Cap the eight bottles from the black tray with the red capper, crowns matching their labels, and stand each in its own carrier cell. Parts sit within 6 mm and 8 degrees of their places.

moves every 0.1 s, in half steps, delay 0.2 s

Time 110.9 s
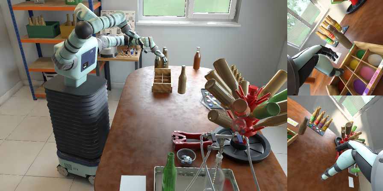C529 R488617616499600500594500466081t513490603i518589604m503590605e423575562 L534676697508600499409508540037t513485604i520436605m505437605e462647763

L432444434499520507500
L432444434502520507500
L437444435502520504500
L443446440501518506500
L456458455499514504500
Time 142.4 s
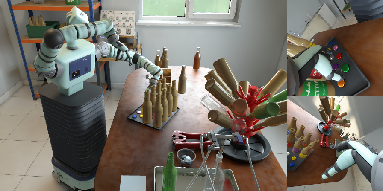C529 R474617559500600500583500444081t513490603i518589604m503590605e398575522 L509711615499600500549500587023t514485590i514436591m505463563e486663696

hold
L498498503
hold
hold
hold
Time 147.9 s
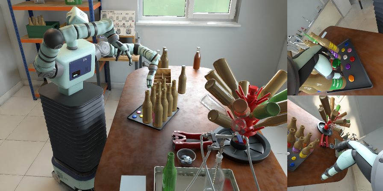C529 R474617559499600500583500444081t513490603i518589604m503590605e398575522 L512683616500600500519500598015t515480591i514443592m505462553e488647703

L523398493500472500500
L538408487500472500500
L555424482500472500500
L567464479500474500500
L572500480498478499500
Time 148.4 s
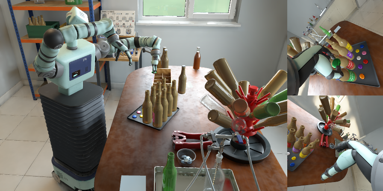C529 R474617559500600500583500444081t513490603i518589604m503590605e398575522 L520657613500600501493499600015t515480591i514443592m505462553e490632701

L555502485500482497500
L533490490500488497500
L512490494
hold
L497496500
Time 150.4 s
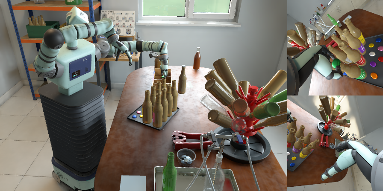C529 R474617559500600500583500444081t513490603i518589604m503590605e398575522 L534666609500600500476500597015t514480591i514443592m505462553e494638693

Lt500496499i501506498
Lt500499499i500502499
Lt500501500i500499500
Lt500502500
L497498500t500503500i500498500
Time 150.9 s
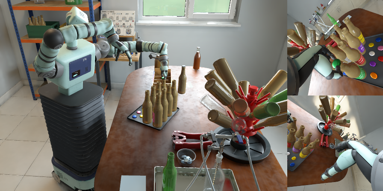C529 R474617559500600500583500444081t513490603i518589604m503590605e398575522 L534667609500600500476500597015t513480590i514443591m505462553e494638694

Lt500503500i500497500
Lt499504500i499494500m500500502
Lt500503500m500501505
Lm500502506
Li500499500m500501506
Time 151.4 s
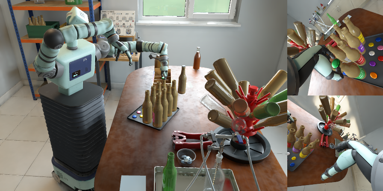C529 R474617559500600500583500444081t513490603i518589604m503590605e398575522 L534667609500600500476500597022t513484590i514438592m505462554e494638694

Lm500500505
hold
hold
L497494498
hold
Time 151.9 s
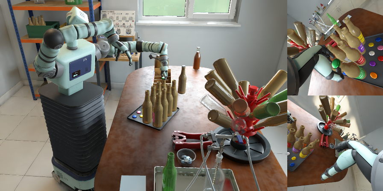C529 R474617559500600500583500444081t513490603i518589604m503590605e398575522 L534667609500600500476500597023t513485590i513436591m505464562e494638694

L497496500
hold
R494498498 L497494500
R489504489500498500500 L497480500
R481514475500496500500 L496464499
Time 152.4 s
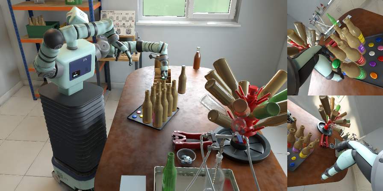C529 R474617559500600500583500444081t513490603i518589604m503590605e398575522 L534667609500600500476500597023t513485590i513436591m505464562e494638694

R469526458500492500500 L494442498
R460538441500488500500 L494422495501504498500
R455544431500488500500 L486408492501508496500
R450548428500486500500 L479398488501508496500
R450548428500486500500 L468398485500508497500
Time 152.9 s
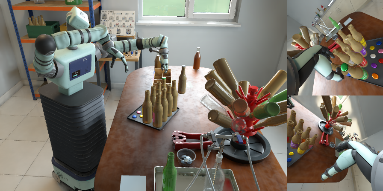C529 R467625548500600500587500451081t513490603i518589604m503590605e391579513 L534653609501600500478500598023t513485590i513436591m505464562e495633692

R450548428500486500500 L457412487500508497500
R450550428500486500500 L452470500501508496500
R449550426500486500500 L453532514501510496500
R450548428499488502500 L468574521500510497500
R452548429499488502500 L486594524500508497500
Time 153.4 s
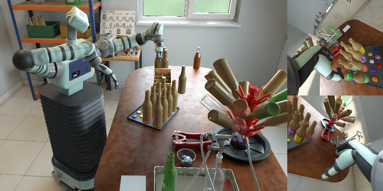C529 R454639528501600500593499463081t513490603i518589604m503590605e371591497 L524636607505600501486500599023t513485590i513436591m505464562e496623689

R455546434500486500500 L496600525501508498500
R459540439500488500500 L497600523501510498500
R467530454500492500500 L497600520500508497500e485552522
R478518470500494500500 L498600519501508496500
R490508487 L502602517501508496500
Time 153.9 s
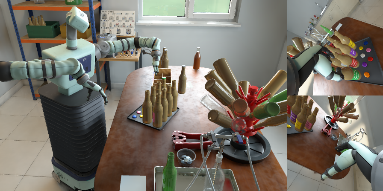C529 R442652510501600500597499474081t513490603i518589604m503590605e349602493 L521663613508600500495500600023t513485590i513436591m505464562e491633701

R497500498 L502600514501508496500
L499600512501510496500
L498600509501510496500
L499594507500508497500
L498586506500506497500
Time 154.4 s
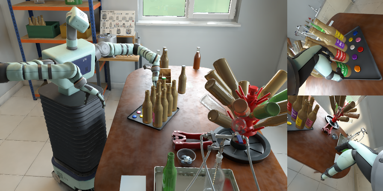C529 R440654507501600500597499476081t513490603i518589604m503590605e345604493 L522692616512599500503500600023t513485590i513436591m505464562e486647704

L498564503501504496500
L497540500
L497518500500502500500
L499502502500502500500
L499496502
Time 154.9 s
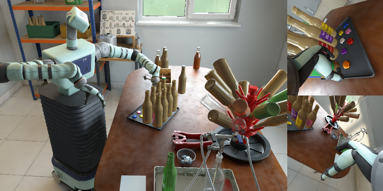C529 R440654507501600500597499476081t513490603i518589604m503590605e345604493 L522710617514599499508500600023t513485590i513436591m505464562e483660703

hold
hold
hold
R497496500
hold
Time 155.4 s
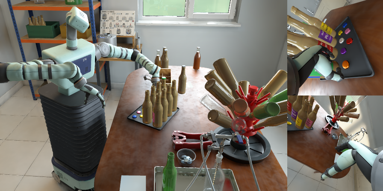C529 R440654507501600500597500476081t513490603i518589604m503590605e345604493 L522711617514599499508500600023t513485590i513436591m505464562e483660703

R496496502
hold
hold
hold
hold
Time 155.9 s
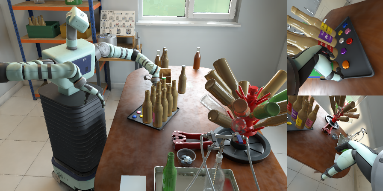C529 R440654507501600500597499476081t513490603i518589604m503590605e345604493 L522711617514599499508500600023t513485590i513436591m505464562e483660703

hold
hold
L498512499
L498528496
L498540496
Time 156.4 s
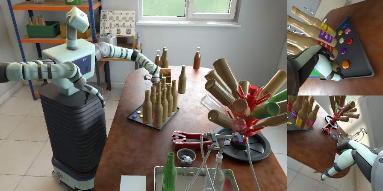C529 R440654507501600500597499476081t513490603i518589604m503590605e345604493 L522711617514599499508500600023t513485590i513436591m505464562e483660703

L498546499
L497536500
L497522500
L497510500
hold
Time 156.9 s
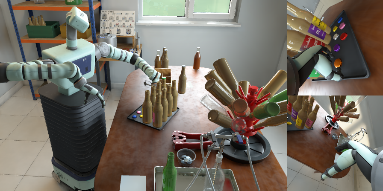C529 R440654507500600500597500476081t513490603i518589604m503590605e345604493 L522722617513599499508500600023t513485590i513436591m505464562e482666701

hold
hold
hold
Lt501499500
L499500502
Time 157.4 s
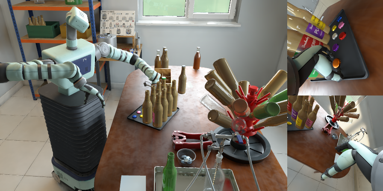C529 R440654507501600500597499476081t513490603i518589604m503590605e345604493 L522723617514599499508500600023t513485590i513436591m505464562e482667700

hold
hold
Lt501496500i501505500
hold
Li500505500
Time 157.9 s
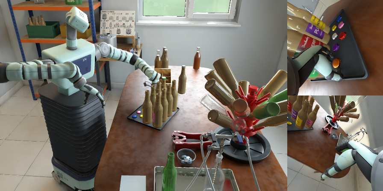C529 R440654507501600500597499476081t513490603i518589604m503590605e345604493 L522723617514599499508499600023t513485590i514436591m505464562e482667700

Lt500497500i500505500
R499496502 L500500500i500505500
Lt499500500i500501500
L499502502i500502499
Lt500497499i501503499m500500498
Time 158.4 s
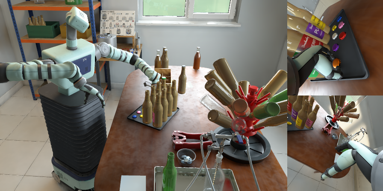C529 R440654507501600500597499476081t513490603i518589604m503590605e345604493 L522723616514599499508500600016t514481591i514443591m505464562e482667700

L499500502m500500497
Lt501495499i501505499
Li500506499m500500497
Lt500495498
Lt500494498i501507498m500500497
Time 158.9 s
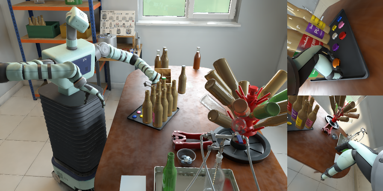C529 R440654507501600500597499476081t513490603i518589604m503590605e345604493 L522723616514599499508500600015t514481591i515442591m505464559e482667700

L499496502
L499486502
L497474500m500500498
L496462499t500493498i501508498m500500498
L483452492500498500500
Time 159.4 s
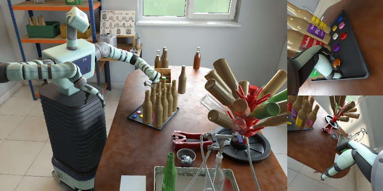C529 R440654507500600500597500476081t513490603i518589604m503590605e345604493 L522721617514599499508500600014t514480591i514443591m505463556e482667701

L465442483500494500500
L448434472500492500500i501508496m500499499
L439428465500490500500
L437424460500490500500
L438424459499492502500
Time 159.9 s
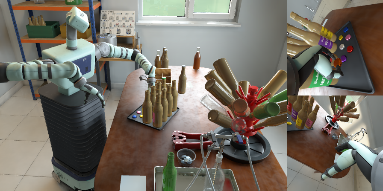C529 R440654508501600500597500476081t513490603i518589604m503590605e345604493 L514707612514599500503499600014t514480591i514444592m505463553e484659703

L442422457499490502500
L446422455499490502500
L450420453499490502500
L454418451500490500500
L463414450500490500500e537472427
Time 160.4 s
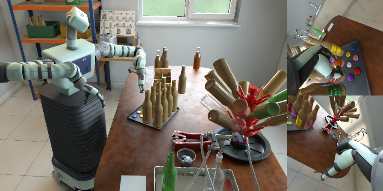C529 R440654507500600500597500476081t513490603i518589604m503590605e345604493 L498686600514599501494500600014t514480591i514444592m505462553e490652697

L472414448499492502500
L488414444499492502500
L505412445500490500500
L524416447500490500500
L547426450497490500500
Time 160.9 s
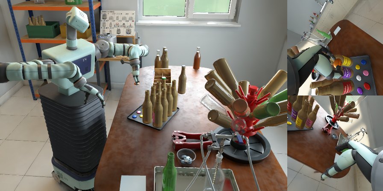C529 R440654507500600500597500476081t513490603i518589604m503590605e345604493 L491663585514599503485499599014t514480591i514444592m505462553e500641678

L567440456497490500500
L583456466498490499500
L594474475498490499500
L599490481498490499500e500512467
L597504487500492497500e499520469
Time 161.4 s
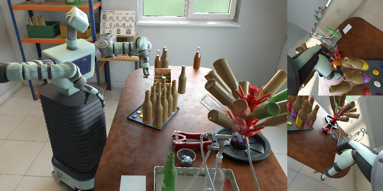C529 R440654507501600500597499476081t513490603i518589604m503590605e345604493 L508647573513599504475499597014t514480591i514444592m505462553e503631662

L592522493500492497500
L570530499498492499500
L542532502500494497500
L518526504500496497500
hold
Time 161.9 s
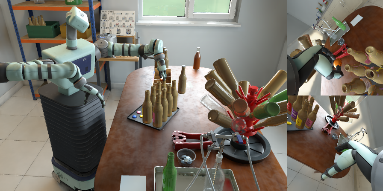C529 R440654507501600500597500476081t513490603i518589604m503590605e345604493 L531651569512599505468499595014t514480591i514444592m505462553e502634655

L500500503
hold
L499498502
hold
hold
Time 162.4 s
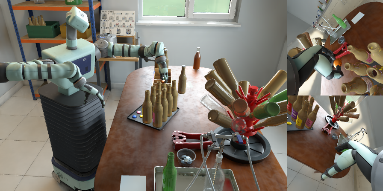C529 R440654507501600500597499476081t513490603i518589604m503590605e345604493 L532653569513599505467499594014t514480591i514444592m505462553e502636655

L499498504
hold
hold
hold
hold
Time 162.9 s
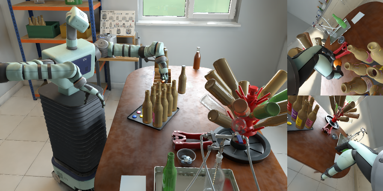C529 R440654507501600500597499476081t513490603i518589604m503590605e345604493 L532654570513599505467500594014t514480591i514444592m505462553e502637656

hold
hold
L500514500
L501532498
L500544500
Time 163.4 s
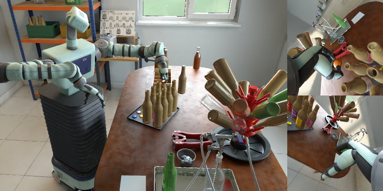C529 R440654507501600500597499476081t513490603i518589604m503590605e345604493 L532654570513599505467500594014t514480591i514444592m505462553e502637656

L497548500
L499538502
L499522502
hold
Lt500494498i501506498
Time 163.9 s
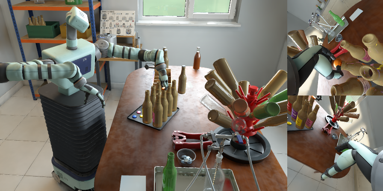C529 R440654507501600500597500476081t513490603i518589604m503590605e345604493 L533666569513599505467499594014t514480591i514444592m505462553e502643657

R500498500 L499502502t500498499i500502499
Lt500501501i500500499
Lt500502501i500499500
Lt500503500i500499500
Lt500504500i500498500
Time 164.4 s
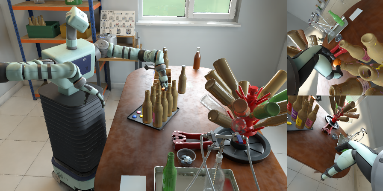C529 R440654507501600500597500476081t513490603i518589604m503590605e345604493 L532666569513599505467500594015t514480591i514442592m505462553e502644657

Lt500506500i499494500m500500501
Lt499503500m500501505
Lt500501500m500501506
Lm500501506
L499496502m500500504
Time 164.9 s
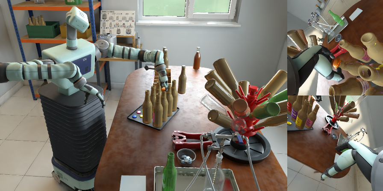C529 R440654507501600500597499476081t513490603i518589604m503590605e345604493 L533666569513599505467499594023t513486591i513437592m505463556e502644657

Lm500500503
L499494502
hold
hold
hold
